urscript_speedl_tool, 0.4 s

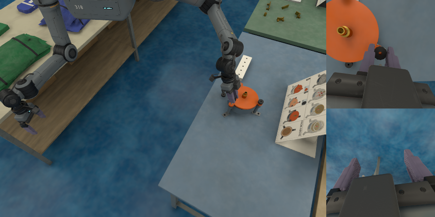R -705 922 518, 9 99 -10, 6 10 99, 94. L 322 887 623, 34 90 -27, -62 0 -78, 26. Base. Camera 1041, -4 84 54, 100 5 0

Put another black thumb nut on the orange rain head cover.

speedl(in_tool([0.000, 0.000, 0.000, 0.00, 0.00, 0.00]), a=5) # right
rq_move(0) # right
speedl(in_tool([-0.004, -0.004, 0.007, 0.00, 0.00, 0.00]), a=5) # left
rq_move(254) # left
set_base([0.000, 0.000, 0.000])
